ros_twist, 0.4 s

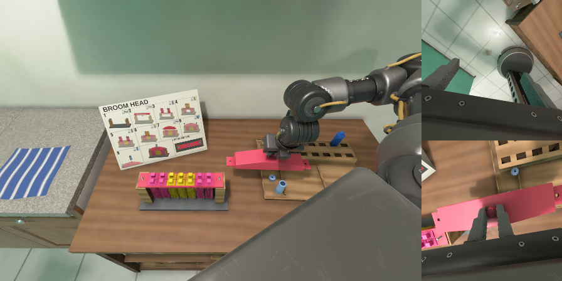R 370 -434 244, 31 -15 -94, -52 -86 -3, 18. L 420 472 479, 0 0 -100, 0 -100 0, 110. Base. Head -30 50. Camera 117 -40 808, 56 -32 -77, -50 -87 0

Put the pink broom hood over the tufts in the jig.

right_twist: {linear: {x: 0.084, y: 0.226, z: -0.002}, angular: {x: -0.02, y: 0.01, z: 0.01}}
right_gripper: {position: 0.000}
left_twist: {linear: {x: 0.000, y: 0.000, z: 0.000}, angular: {x: 0.00, y: 0.00, z: 0.00}}
left_gripper: {position: 0.110}
cmd_vel: {linear: {x: 0.000, y: 0.000}, angular: {z: 0.000}}
head: {pan: 0.00, tilt: 0.00}
